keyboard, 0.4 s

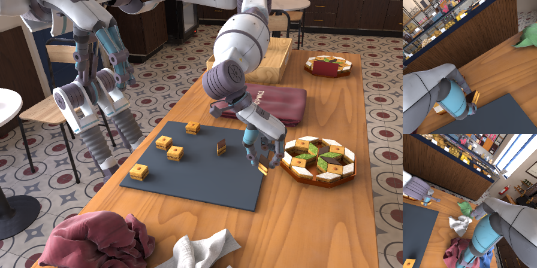R -210 246 630, 0 100 0, 79 0 -61, 119, tips 21 -14 152, 30 130 154, 6 130 155. L 146 565 727, 0 100 0, -96 0 26, 12, tips 22 -35 153, 23 -79 155, 9 -54 82. Base. Camera 652, -2 54 84, 100 5 0

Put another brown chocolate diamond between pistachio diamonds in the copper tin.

L> d71 f1 w54 q16 x12
